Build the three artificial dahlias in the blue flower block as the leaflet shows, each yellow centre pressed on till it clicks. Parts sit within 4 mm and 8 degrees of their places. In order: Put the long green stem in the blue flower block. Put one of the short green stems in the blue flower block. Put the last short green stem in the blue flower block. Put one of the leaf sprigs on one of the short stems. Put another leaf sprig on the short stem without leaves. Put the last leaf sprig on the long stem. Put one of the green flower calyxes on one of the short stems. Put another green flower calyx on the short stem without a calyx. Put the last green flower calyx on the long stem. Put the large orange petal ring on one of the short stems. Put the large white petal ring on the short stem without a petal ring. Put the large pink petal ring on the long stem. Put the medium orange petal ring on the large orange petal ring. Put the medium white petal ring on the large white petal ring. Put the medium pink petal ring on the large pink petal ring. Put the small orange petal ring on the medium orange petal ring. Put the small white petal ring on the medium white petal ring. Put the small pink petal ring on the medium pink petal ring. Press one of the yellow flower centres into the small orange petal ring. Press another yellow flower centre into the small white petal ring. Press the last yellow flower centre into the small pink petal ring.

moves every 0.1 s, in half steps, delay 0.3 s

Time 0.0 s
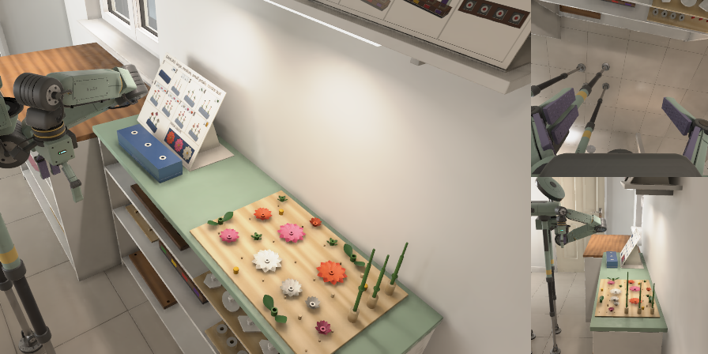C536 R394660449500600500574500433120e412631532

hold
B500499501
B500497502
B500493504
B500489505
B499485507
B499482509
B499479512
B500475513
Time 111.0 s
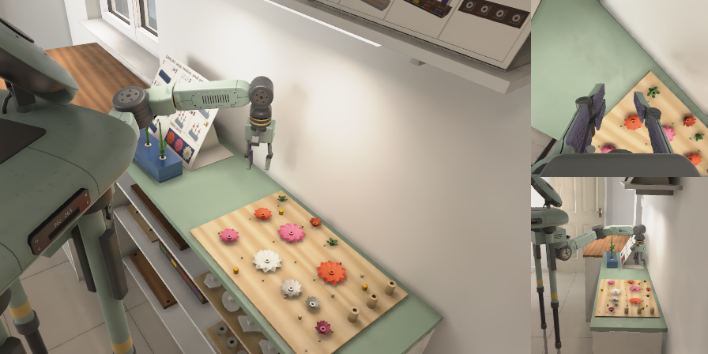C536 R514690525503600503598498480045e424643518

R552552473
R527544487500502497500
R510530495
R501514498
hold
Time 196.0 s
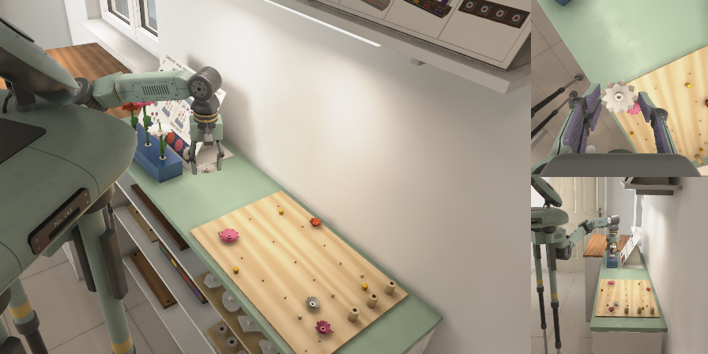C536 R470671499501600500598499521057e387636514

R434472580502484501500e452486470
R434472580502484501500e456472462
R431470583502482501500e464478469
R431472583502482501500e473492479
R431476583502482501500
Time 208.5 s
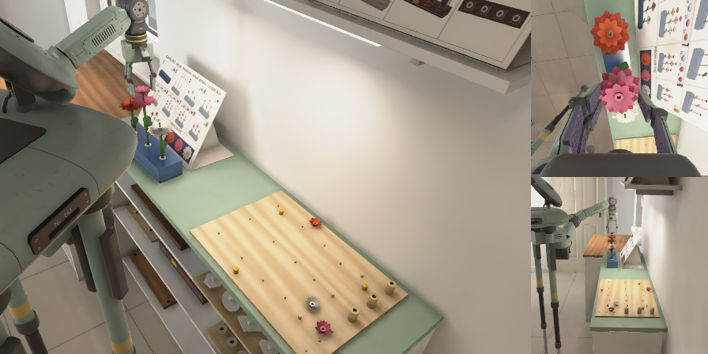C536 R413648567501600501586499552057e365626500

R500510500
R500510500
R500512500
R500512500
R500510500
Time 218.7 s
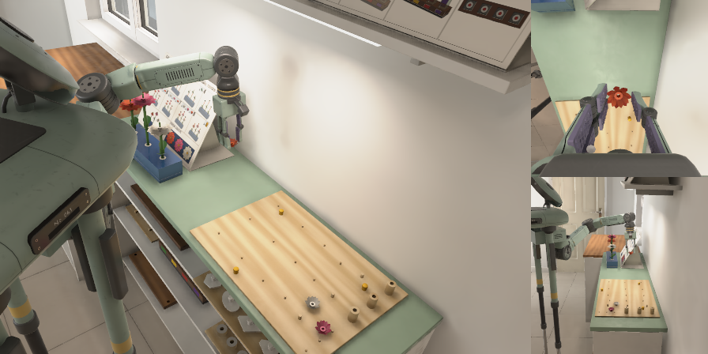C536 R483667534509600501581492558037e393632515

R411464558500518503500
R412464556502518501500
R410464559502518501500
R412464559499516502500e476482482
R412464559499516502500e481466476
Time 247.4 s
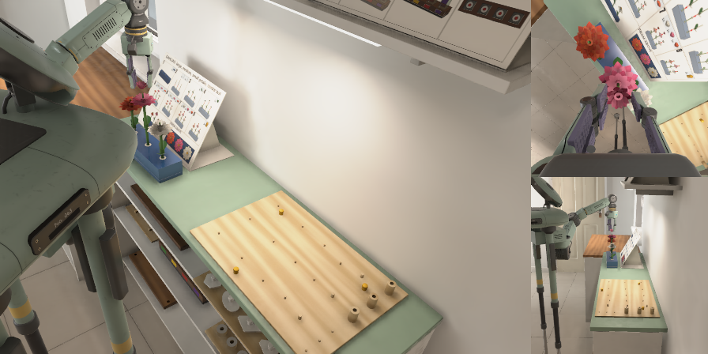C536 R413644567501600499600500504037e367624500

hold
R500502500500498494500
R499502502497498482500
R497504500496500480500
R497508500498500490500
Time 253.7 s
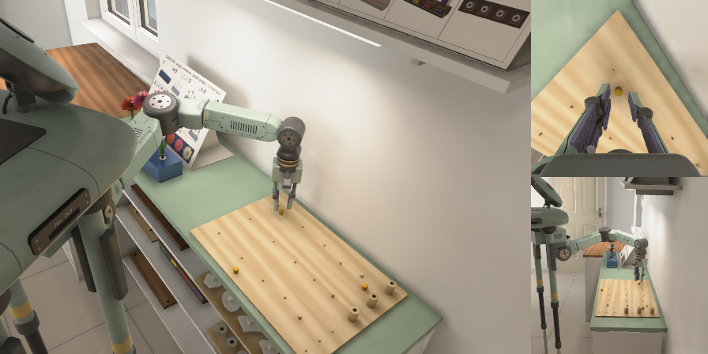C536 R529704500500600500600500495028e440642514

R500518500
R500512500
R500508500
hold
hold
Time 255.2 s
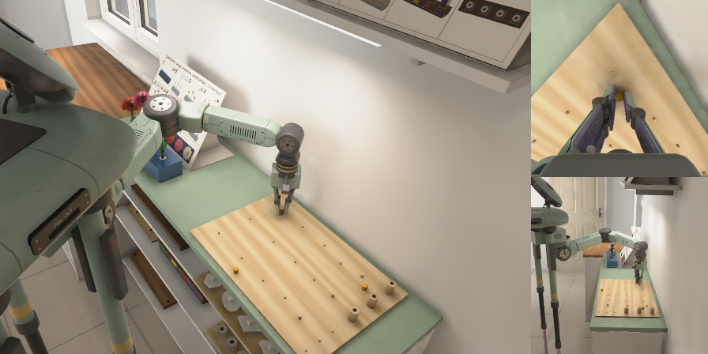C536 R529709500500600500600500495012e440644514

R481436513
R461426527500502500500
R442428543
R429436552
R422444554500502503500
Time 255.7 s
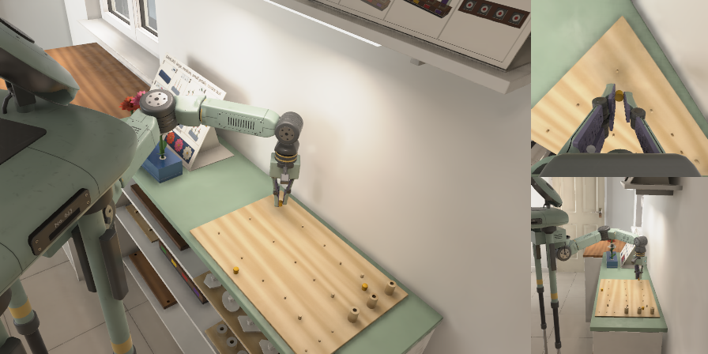C536 R525696502501600500600499495012e435638514

R419448554
R416452557499502502500
R415454559499502502500
R414456561500502500500
R415458559502502501500
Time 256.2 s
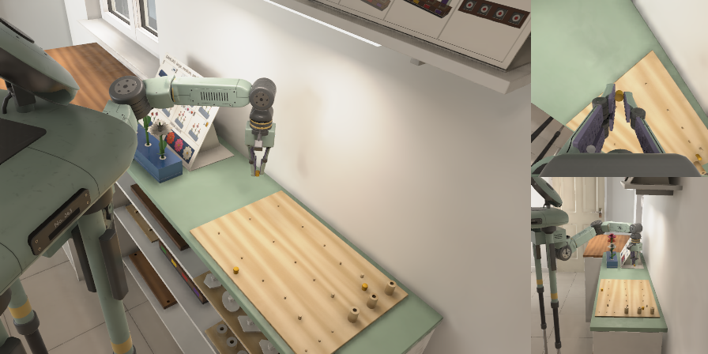C536 R504681517501600500600499493012e414632516

R417460560
R415460562499502502500
R415462562
R415464562500502500500
R413464565502502501500e452488482
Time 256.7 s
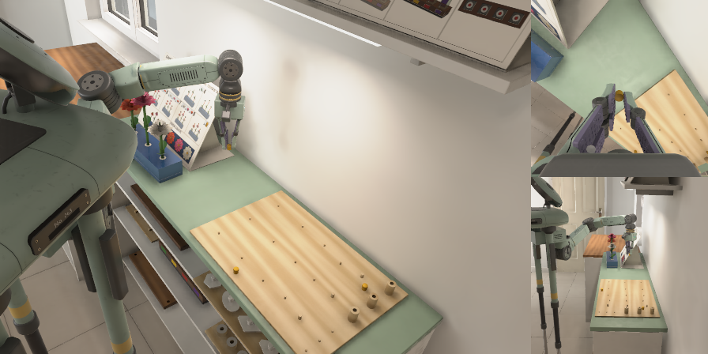C536 R481669533501600500600499491012e395630514

R416466565
R416464565502502501500
R415464562
R417464560502502501500
R414460563
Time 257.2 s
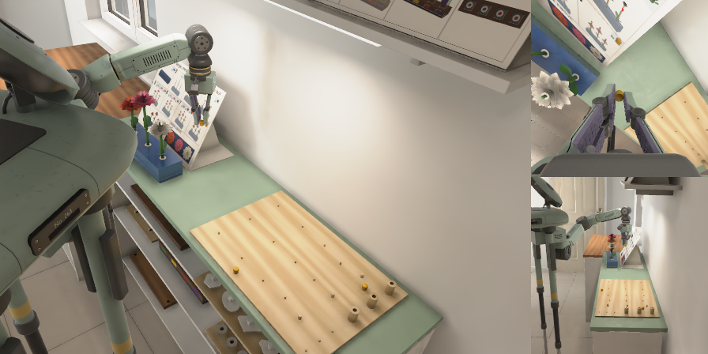C536 R458659551501600500599499489012e382629510

R415460562500502500500
R417460560502504501500
R414464561
R410468559500502503500
R406484554e502486491
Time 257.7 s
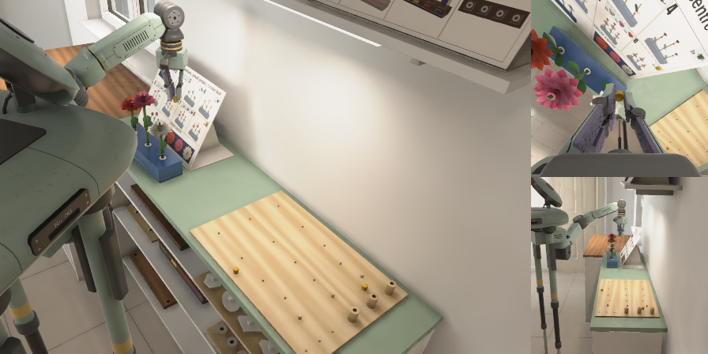C536 R437650565502600500599498488012e379627508

R402502550502502501500
R401524544
R405544540502502501500
R421558530
R441558520
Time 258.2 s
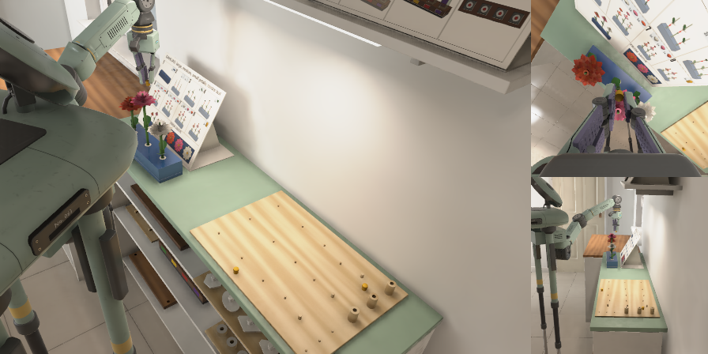C536 R409646581501600500599499485012e378625506

R468548510
R489534504
R499516502
hold
hold
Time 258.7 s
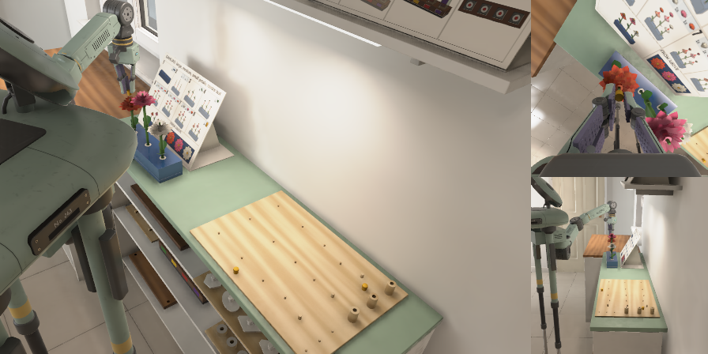C536 R396659586500600500599500485012e370632506

hold
R503502500
R503506500
R500510500
R499510502
R500512500
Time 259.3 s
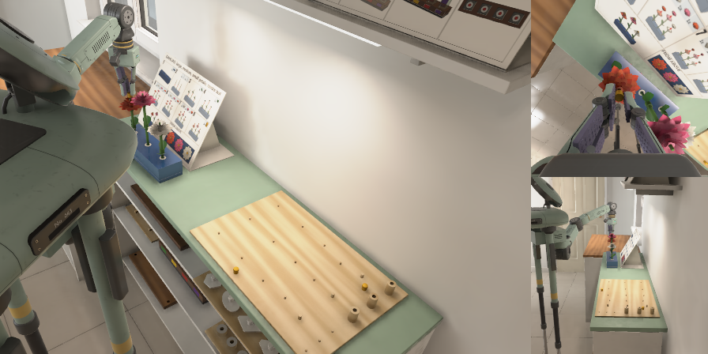C536 R396661586500600500599500485012e369632506

R500512500
R500512500
R500510500
R500500500
hold
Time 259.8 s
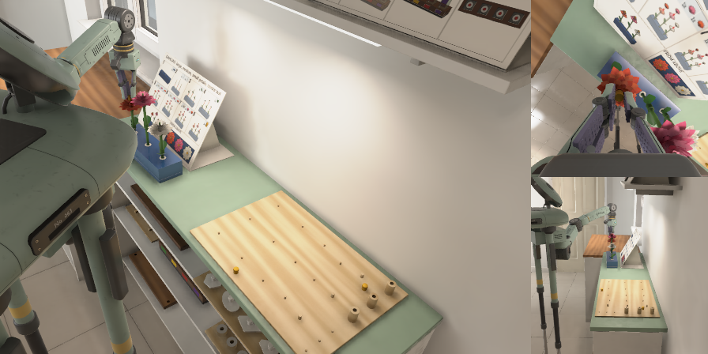C536 R396663586500600500599500485012e368634506

hold
hold
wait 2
R500500500500500500515
hold
hold
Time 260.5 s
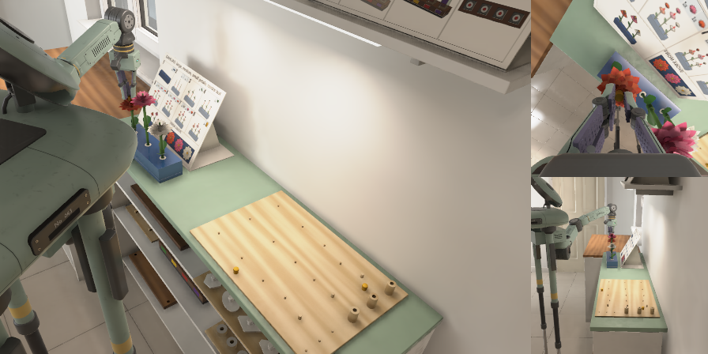C536 R396663586500600500599500485012e368634506

hold
hold
hold
hold
hold
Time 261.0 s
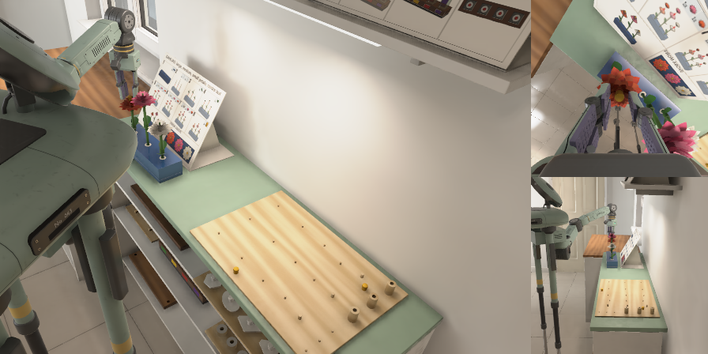C536 R396663586500600500599500485028e368634506

R498480499
R499460492
R503442471
R506432447
R511434423500502500500
R517444409
R533468407498502499500
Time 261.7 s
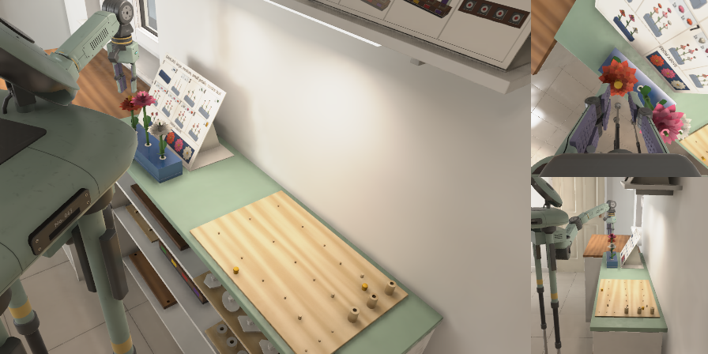C536 R397654582500600500599500485028e369630505

R549490405
R561512410
R567526415
R568536421e480504486
R569540422497502497500e486502488
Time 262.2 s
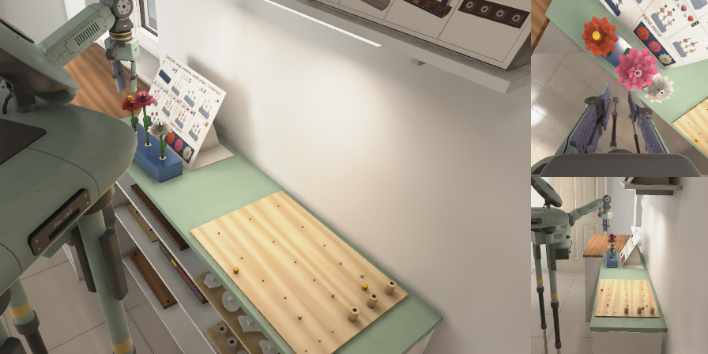C536 R407645556500600501599500483028e356625492

R571540421
R569538422498502499500
R569538422
R570538418
R569536420
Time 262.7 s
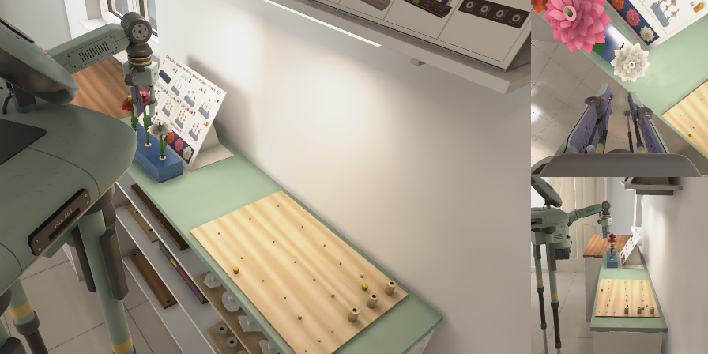C536 R423654537500600501598500483028e353625490

R569534420498502499500e521486510
R569532417e527500523
R567532415e534514537
R566534414e540512539
R564532416e550516546
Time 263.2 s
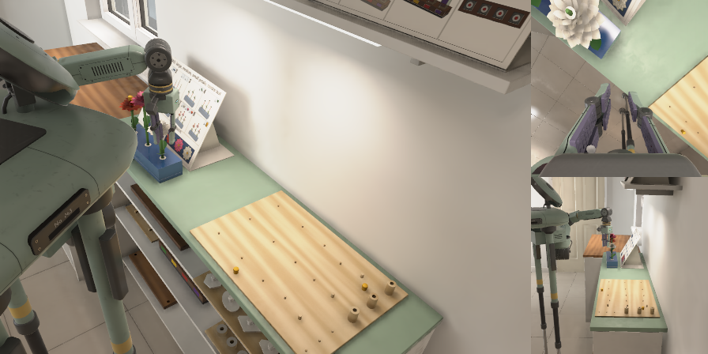C536 R443665513500600501598501481028e357623493

R564532416498502499500e559516548
R566536414e572522554
R563538414e582516549
R562538416498502499500e590520548
R563538417e598514539
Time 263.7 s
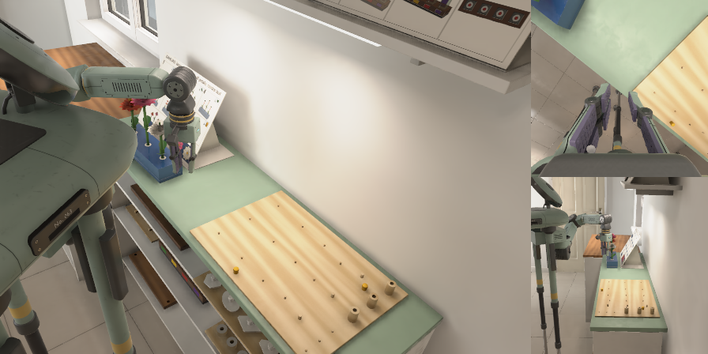C536 R458672493500600501598500481028e368626502

R563538417e607522539
R563538417498502499500e613518528
R562538419e621524522
R562540416e623516510
R560538415e617504495
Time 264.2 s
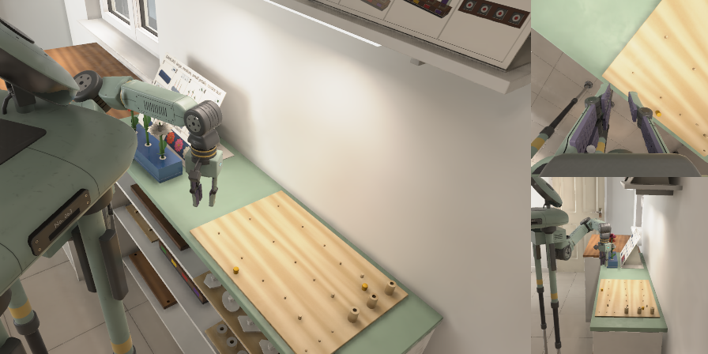C536 R477684468500600501598500479028e400631515

R560540415498502499500e624522490
R558542420e615528485
R547548433e593518480
R534548448e569514480
R519538472
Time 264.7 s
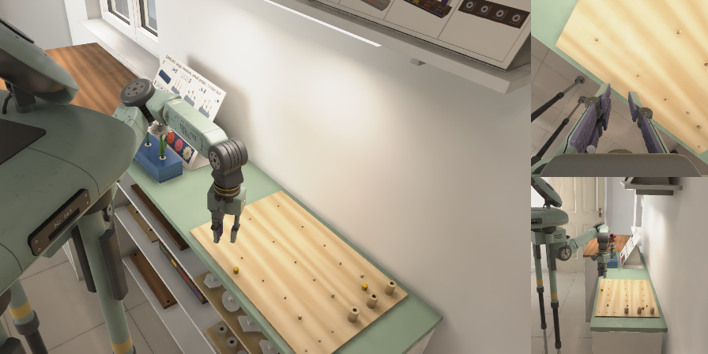C536 R493695446500600501598500478028e434635514

R509528489
R503516500
hold
hold
hold
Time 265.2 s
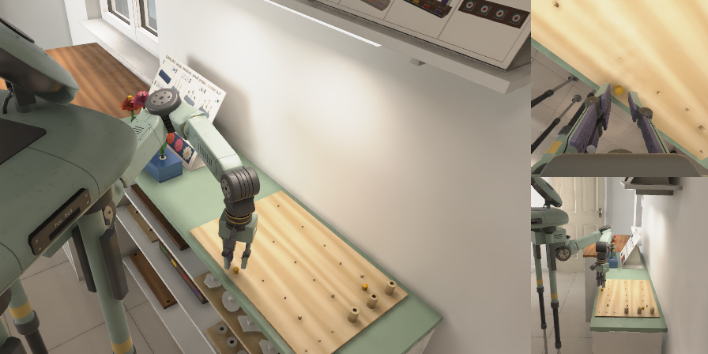C536 R498704438500600500598500478028e444638511

R500508500
R500516500
R500518500
R500516500
R500512500
R500508500
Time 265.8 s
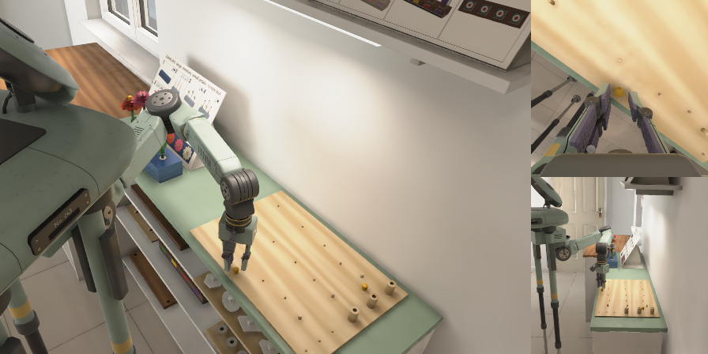C536 R498706439500600500598500478028e444639511

hold
hold
R500500500500500500480
hold
hold
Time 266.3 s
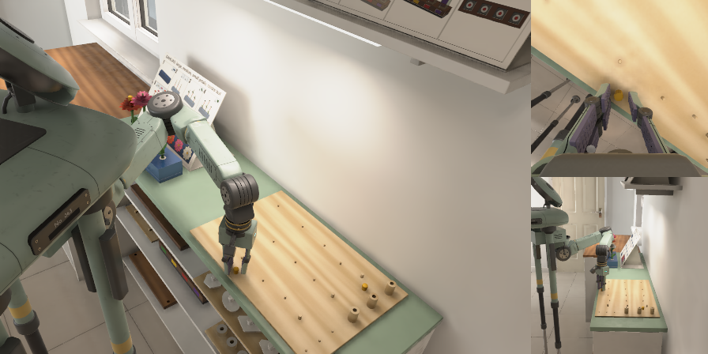C536 R498708439500600500598500478028e444640511

hold
hold
hold
hold
hold
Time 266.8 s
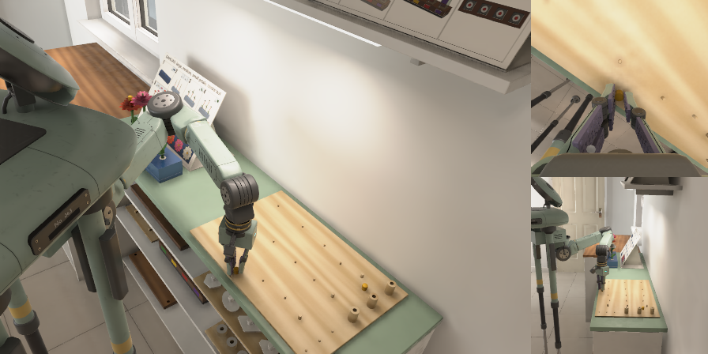C536 R498708439500600500598500478013e444640511

R500480500
R497460503
R487442521
R475432542
R461438564
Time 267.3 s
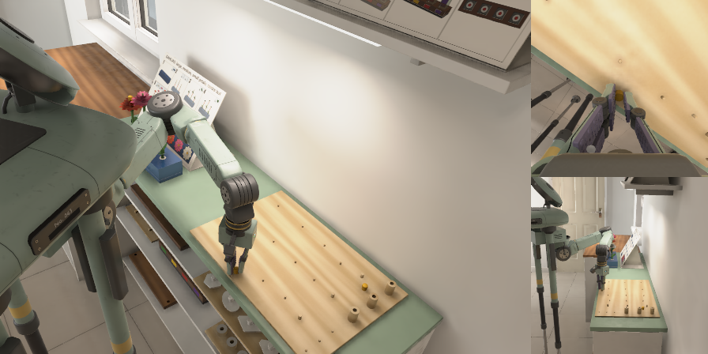C536 R498707439500600500598500478012e444640511

R449450580
R446458588500498503500
R443460594
R445462592502498501500
R443464591
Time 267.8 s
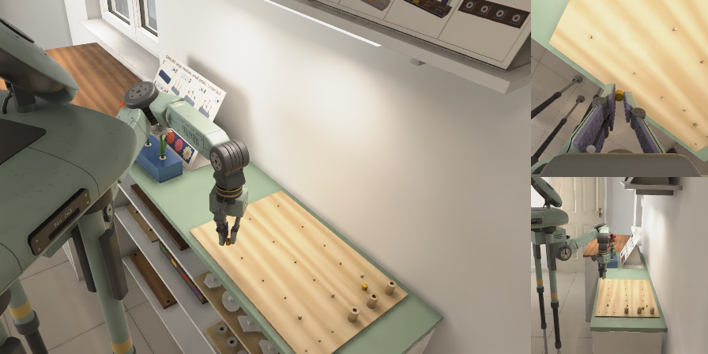C536 R488690454501600500598499478012e420637517

R442464592502498501500e387492487
R443466591e393486480
R443464591502498501500e400484472
R444464589e411484469
R443462591500498500500e413476460
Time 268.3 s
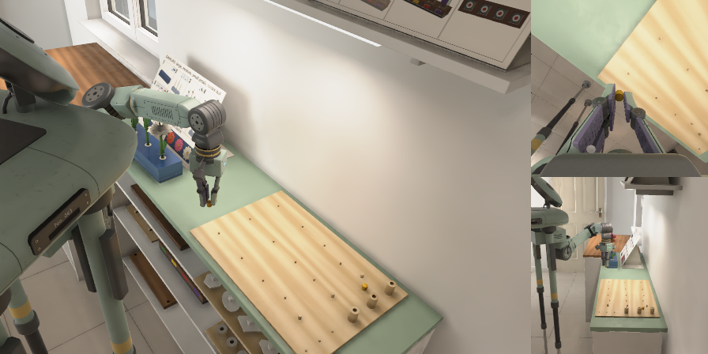C536 R473680478501600500598499480012e391639516

R443462591e425476459
R442464592502498501500e442492469
R443466591e452488470
R444466589502498501500e459476465
R444464589e468484473
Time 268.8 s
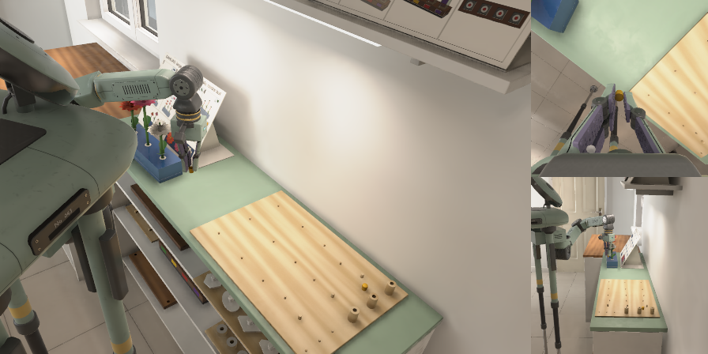C536 R459671500501600499598498481012e372635508

R442464592503498500500e476494482
R442466592e481478476
R442468592502498501500e489476480
R443472591e497488492
R452492580502498501500
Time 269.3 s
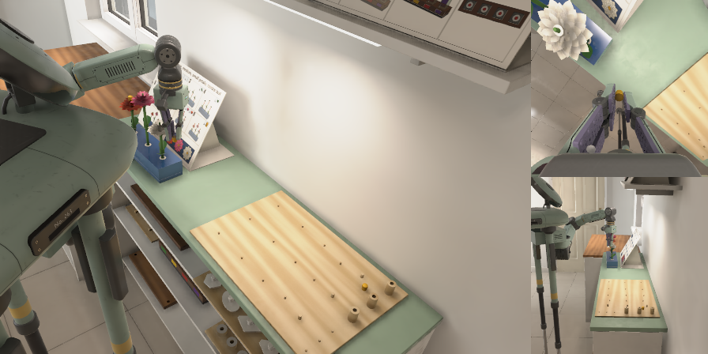C536 R442660527502600500599498483012e361630500

R464510564
R477520539
R493524515
R500518503
hold
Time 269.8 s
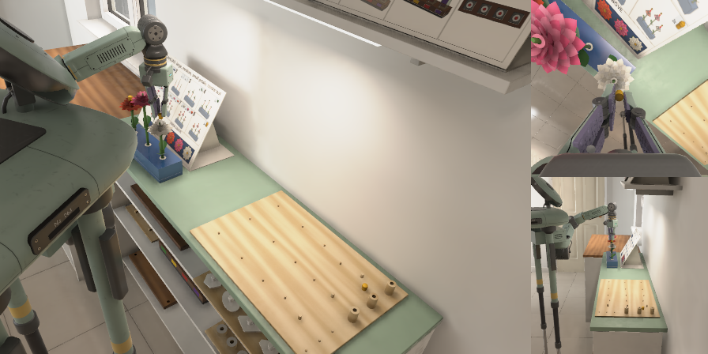C536 R429657547501600500599499484012e360631500

hold
hold
R501502498
R501506498
R500508500
R500510500
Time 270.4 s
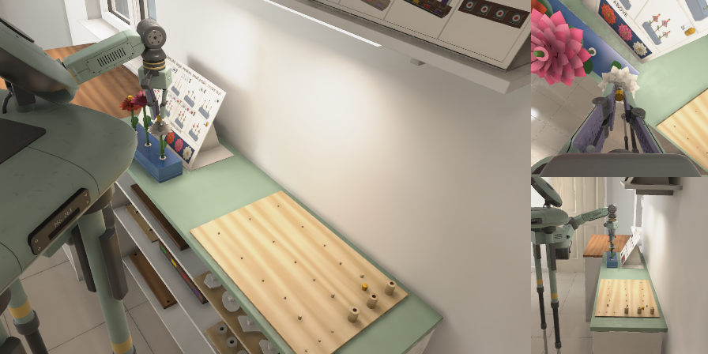C536 R429660548501600500599499484012e360632500

R500512500
R500512500
R500510500
R500510500
R500510500
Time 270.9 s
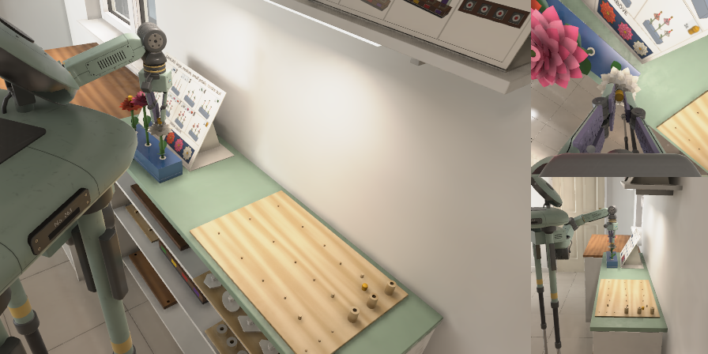C536 R429663548501600500599499484012e359633500

R500500500
hold
hold
hold
hold
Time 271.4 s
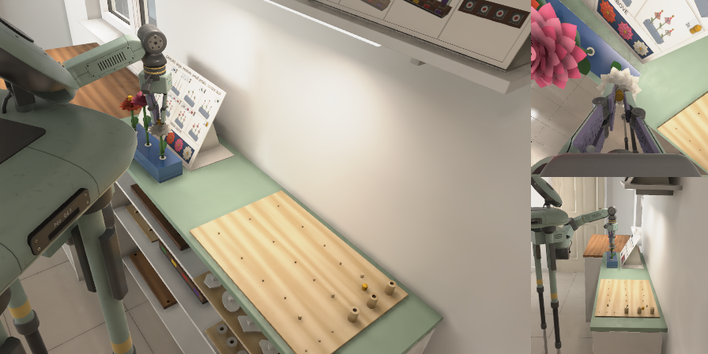C536 R429663548501600500599499484012e359634500

hold
R500500500501500498515
hold
R499500502
hold
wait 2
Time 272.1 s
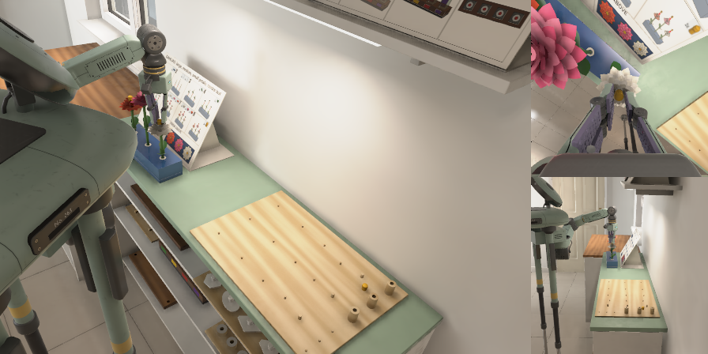C536 R429663548501600501599499484020e358634500

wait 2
R501482498
R508466494
R532464475
R557478454
R575494440
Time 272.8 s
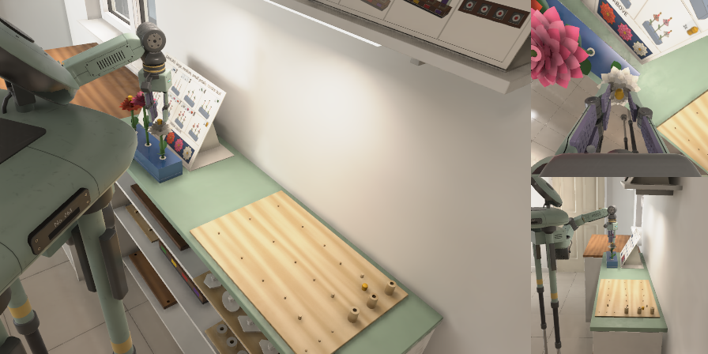C536 R429661548501600501599499484027e359633500

R582508436499502502500
R587518432
R586524434
R586524434e547486516
R587524432498502499500e552484516
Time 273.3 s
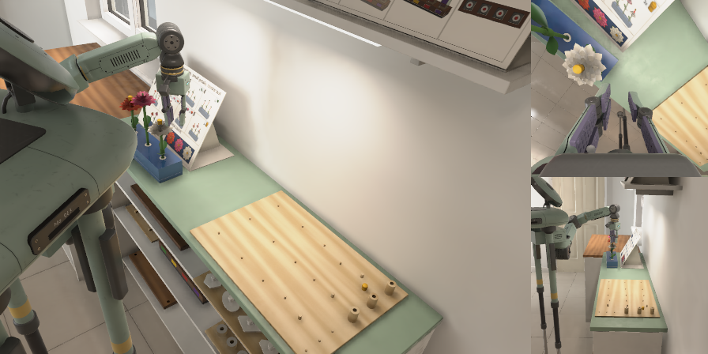C536 R447658534500600501599500483027e366628502

R584524435e557486517
R586524434e564492521
R587524435e575516533
R587524435500502497500e580520532
R586524434
